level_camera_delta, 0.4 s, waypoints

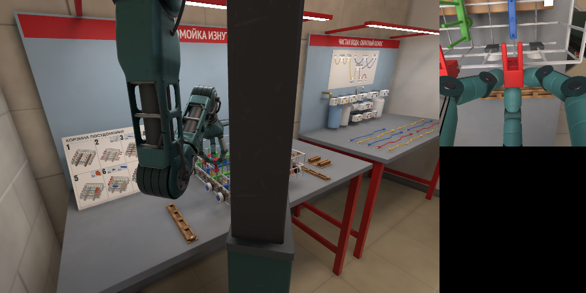R -34 303 696, 5 100 4, -4 4 -100, 12, tips 0 -17 152, 16 9 152, -6 3 147. Base. Camera 505, -1 34 94, 100 4 0

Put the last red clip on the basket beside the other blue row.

R498505498500499501488t501510495i487489492m502500499 B500500500
